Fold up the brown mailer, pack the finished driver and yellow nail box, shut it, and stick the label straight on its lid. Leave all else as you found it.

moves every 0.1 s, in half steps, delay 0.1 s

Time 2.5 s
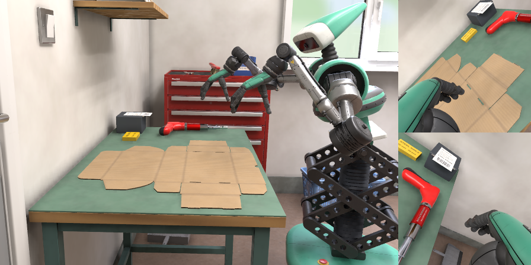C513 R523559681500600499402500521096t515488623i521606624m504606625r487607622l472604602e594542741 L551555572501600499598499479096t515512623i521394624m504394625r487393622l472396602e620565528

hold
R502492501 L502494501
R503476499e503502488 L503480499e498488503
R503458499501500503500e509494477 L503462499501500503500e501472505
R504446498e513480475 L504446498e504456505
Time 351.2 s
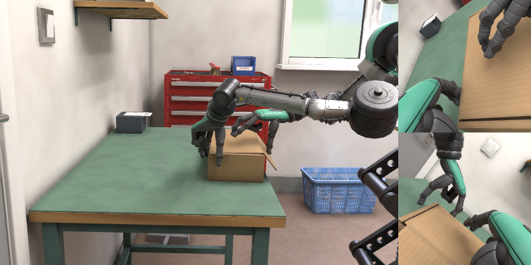C513 R545571527450586494414450490096t512480619i524605624m507606625r490540566l479539559e632558607 L515578506500600500540500408071t515496624i522410625m506411625r490459566l478461560e598533448

Rt507531509 Li506504500
R494500499t507532508
R503498499499498509500t507533508
R514496499497496512500t507533508 Li506504500
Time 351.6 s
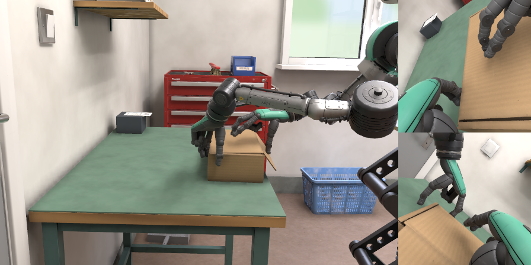C513 R546571527450586494414449489096t513483621i524606624m507606625r490540566l479539559e632558608 L515578506500600500541500409070t515496624i522410625m506411625r490459566l478461560e598533448

R522496499497496512500t507531506 Li506504500
R524498498497496512500t506527504 Li506504500
R523500500498498515500t505521502
R523506500497500517500t504514501
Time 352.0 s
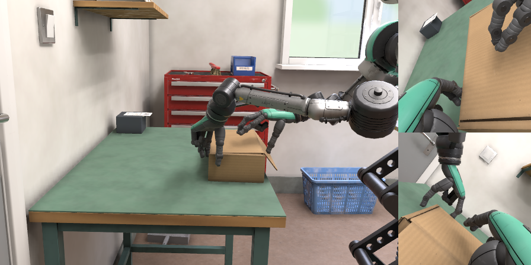C513 R551570527445583492418444487089t517502627i524605624m507606625r490540566l479539559e637559611 L515578505500600500540500409069t515496624i524412625m506411625r490459566l478461560e598533448

R523510500496500519500t503507500
R522514499496500519500t502501500 Li504500500
R514520499496500519500t502494500
R509524501497500517500t501489499 Li503498500
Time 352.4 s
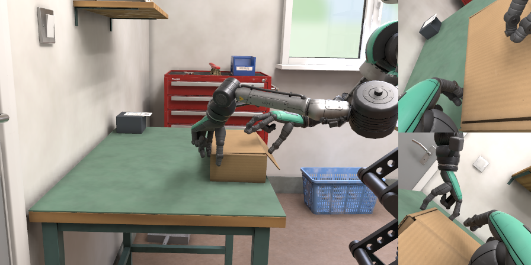C513 R555571527436576490425435488081t518509627i524605624m507606625r490540566l479539559e643562613 L516578506500600500540500408068t515496624i525414625m506411625r490459566l478461560e598533448

R502528501498500515500t500486498e514504504 Li503498500
R495528501498500511500t499486497 Li502497500
R492520502t498486497
Rt498488497 Li502497500
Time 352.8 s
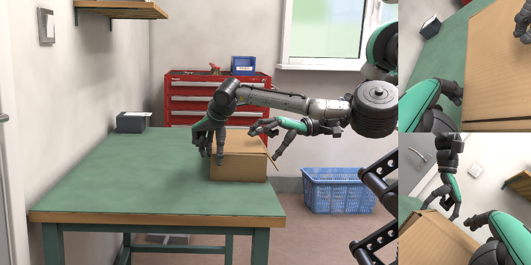C513 R556575527430571489430429489096t519495625i524605624m507606625r490540566l479539559e644562613 L516578505499600500540500408069t515496624i525413625m506411625r490459566l478461560e598532448

Rt497490497 Li502496500
Rt496493497
Rt496495498 Li502496500
R497504501500500504500t496502501 L505500503i501498500
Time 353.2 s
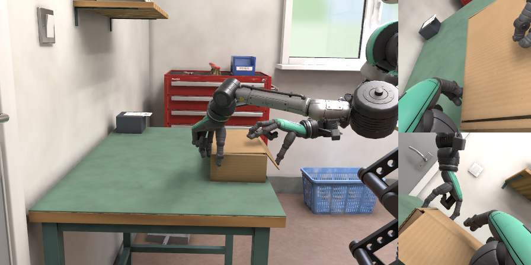C513 R555576528430571489430429489096t517481620i524605624m507606625r490540566l479539559e645562613 L516578506500600500539500408070t515496624i525411626m506411625r490459566l478461560e598533448

R498510499t497505502 Li501498500
R497512498t497506502
R497512498t498506502 Li501499500
Rt499507503 Li501500500
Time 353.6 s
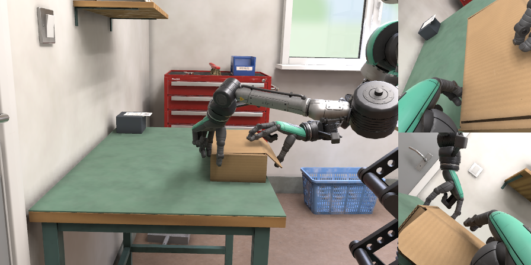C513 R555578527429570489431428490096t513482621i524605624m507606625r490540566l479539559e645563612 L516578506500600500539500408071t515496624i524409626m506411625r490459566l478461560e599533448

Rt501507503
Rt501506502
Rt502506502
Li501501499
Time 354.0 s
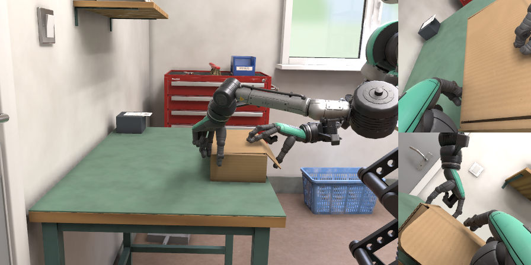C513 R555579527429570489431429489096t513485622i524605624m507606625r490540566l479539559e645563612 L516578506500600500539500408071t515496624i524410626m506411625r490459566l478461560e599533448

R496498500t502507503
R491490499501498498500t503508503
R487478499500496496500
R487470499501498494500
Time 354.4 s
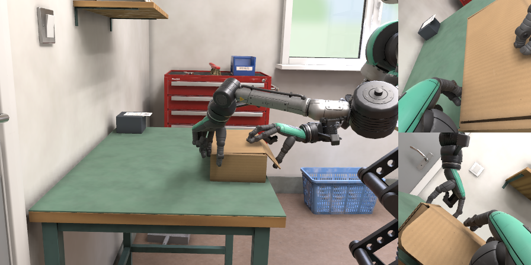C513 R555578527431571489430430488096t515486622i524605624m507606625r490540566l479539559e644562613 L516578506500600500539500408071t515496624i523409625m506411625r490459566l478461560e598533448

R487466499501498491500 Li502502501
R485468498502500489500t501508503
R481466500502500489500 Li502503501
R477470500502500489500t501510503
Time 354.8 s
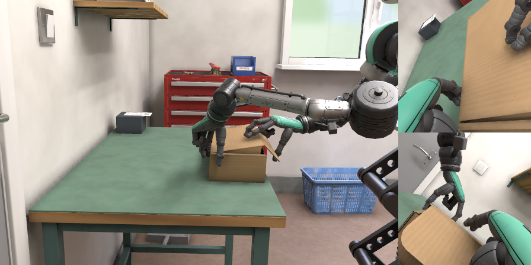C513 R553573527436576489425435487096t515485622i524605624m507606625r490540566l479539559e640560612 L516578506500600500539500408071t515496624i523409625m506411625r490459566l478461560e598533448

R478472498502500489500
R484480500t500510503 Li502504500
Li503504500
Rt500511503 Li503504500
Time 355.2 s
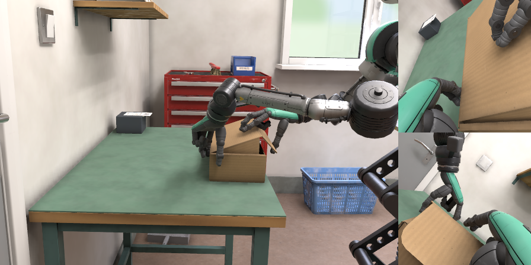C513 R551568527441580489421440486096t516486622i524605624m507606625r490540566l479539559e637559612 L516578506500600500540500408071t515496624i522409625m506411625r490459566l478461560e598533448

Li504505500
R493498500t500512503
R487490502501510503500
R482480506502518504500t499511503 Li504505501
R480474506504524505500e479502466
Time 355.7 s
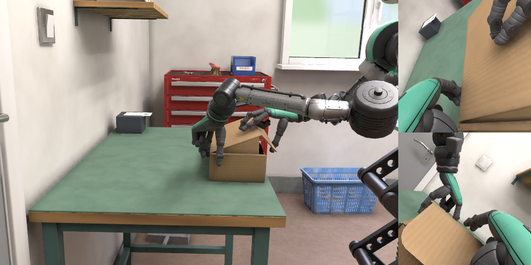C513 R550567527440580493421440489096t515487623i524605624m507606625r490540566l479539559e636560609 L516578506500600500540500408071t515496624i523410625m506411625r490459566l478461560e598533448

R479472508505526503500
R479472508503526502500t500511503 Li504506500
R478474510503526502500
R476474509504528500500t501509503
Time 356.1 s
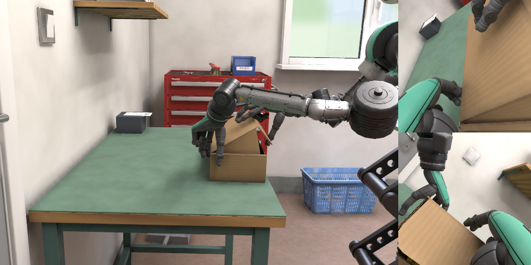C513 R546562529439579505421439501096t514489623i524605624m507606625r490540566l479539559e631560601 L516578506500600500540500408070t515496624i524411625m506411625r490459566l478461560e598533448

R476474509505528499500t502509503
R475476511504528498500t503508502r500500499 Li502503501
R476480509504524498500t503506502
R482486506503516499500t502503501
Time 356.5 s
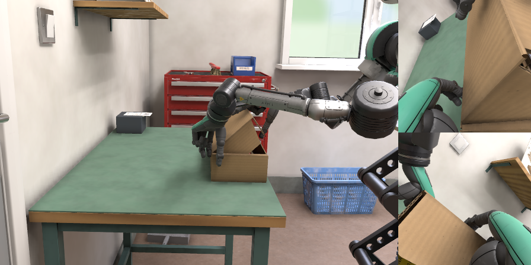C513 R542557532443580519421440513096t515494625i524605624m507606625r490540566l479539559e627558592 L516578506500600500539500408069t515496624i525412626m506411625r490459566l478461560e598533448

Rt502501501 Li501502500
Rt502501500
Rt502501500 Li500502500
Rt502500500 Li500501500
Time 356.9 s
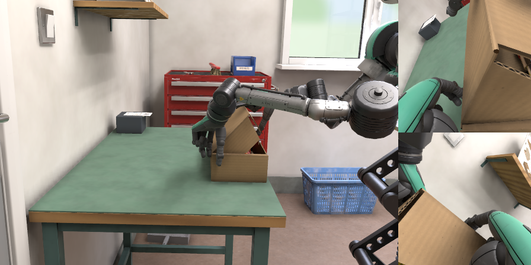C513 R541556532444580523422440516096t515492624i524605624m507606625r490540566l479539559e626558590 L516578506500600500539500408069t515496624i525412626m506411625r490459566l478461560e598533448

Rt501499500
Rt501499500
Li501500499
Rt501500500
R509490501495494501500
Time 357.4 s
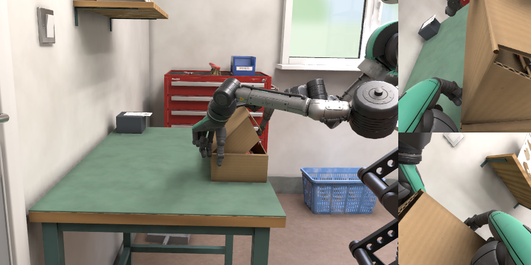C513 R541556532444580523422440516096t515489623i524605624m507606625r490540566l479539559e626558590 L516578506500600500539500408069t515496624i524412625m506411625r490459566l478461560e598533448

R522478499489482503500e511502537 Li501500500
R533470499488476504500t502501500
R538466499490478505500
R542466497494480506500 Li501500501
